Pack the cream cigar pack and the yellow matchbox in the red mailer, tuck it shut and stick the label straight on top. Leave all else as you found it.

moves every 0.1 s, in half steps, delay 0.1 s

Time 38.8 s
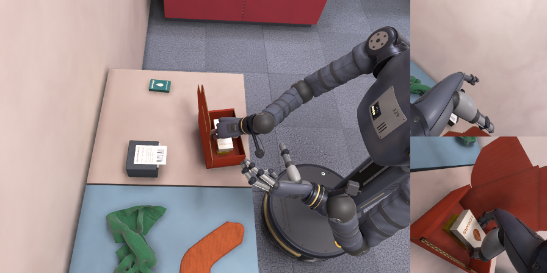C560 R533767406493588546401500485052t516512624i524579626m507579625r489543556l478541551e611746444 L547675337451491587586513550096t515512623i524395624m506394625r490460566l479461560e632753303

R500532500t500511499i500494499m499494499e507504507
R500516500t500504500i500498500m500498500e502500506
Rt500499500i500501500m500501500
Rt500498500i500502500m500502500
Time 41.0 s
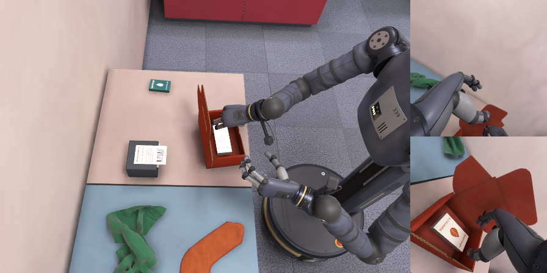C560 R535746406487592537402494483061t515508624i524585626m506585625r490540566l479539560e607744447 L547699347460513591591519537053t515488624i524421626m506418625r490460566l479461560e644754297

R492392503467490515500t500511500i500489500m500488500e464460536 L500588539474512494500t500491500i500506500m500511500
R489392498467492512500t500509500m500495500e472472509 L499588537474512494500t500492500i500504500m500505500
R479394495466494511500t500502500i500493500m500495500 L499588537475512495500t500497500m500503500
R466400496466496511500t500503500m500497500e467462498 L497588538475512495500t500501500
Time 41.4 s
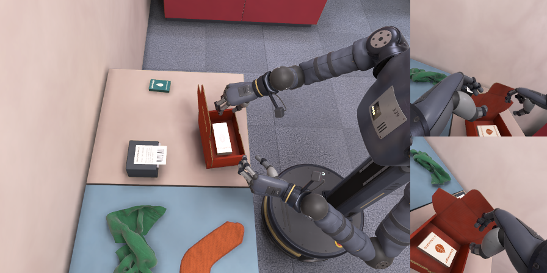C560 R532723406475596513405478480034t515522624i524572626m506571625r490540566l479539559e600736454 L547719355470533589595521525030t515476624i524431626m506431625r490460566l479461560e648754293

R446420498468498510500i500497499m500498499e468458510 L496588541472510495500t500497499i499503499m500504499l500500499
R430442499468498510500t500507499i499496499m500497499r500500499l500500499e475468502 L495586542472510495500t500498500i500500499m500501500l501500500
R436476498474496508500t500501500i500499500m500499500r501500500l500499500 L490582546475512495500
R449506496482498505500t500505499i500497500m500497500r500500499l500500499 L487574545477510494500i500499500
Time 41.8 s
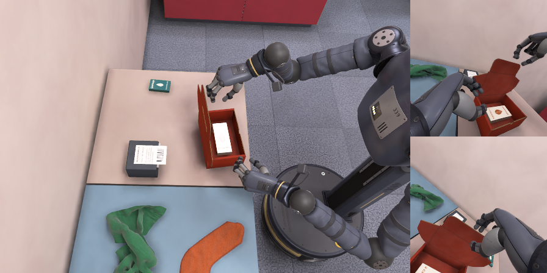C560 R521705404468594489407466484027t515526624i524567625m506568625r490540566l479539559e593728454 L547739364478551583597521513025t515474624i523434625m506434625r490460566l479461559e647753293

R471512496491500504500t500499500i500501500m500501500r500500501l500500501 L486556541482508495500
R492506498497500502500m500501500 L486536533486506497500
L492518517
hold
